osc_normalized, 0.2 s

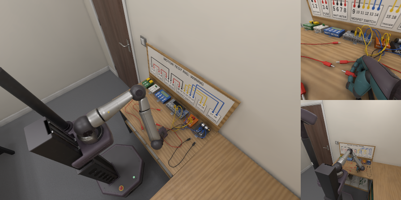R 451 -154 816, -3 49 -87, 100 6 0, 1, tips 17 34 105, 18 58 107, 7 43 70, -10 40 63, -21 39 57. Base. Camera 174 -523 1862, 33 50 -80, 78 -62 -7

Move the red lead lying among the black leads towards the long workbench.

[-0.001, 0.001, 0.080, 0.000, 0.000, 0.000, 1.00, 0.000, 0.000, 0.000, 0.000, 0.000, 0.000, 0.000, -0.001, -0.006, 0.000, 0.000, -0.006, 0.005, 0.007, -0.010, 0.000, 0.000, 0.000]
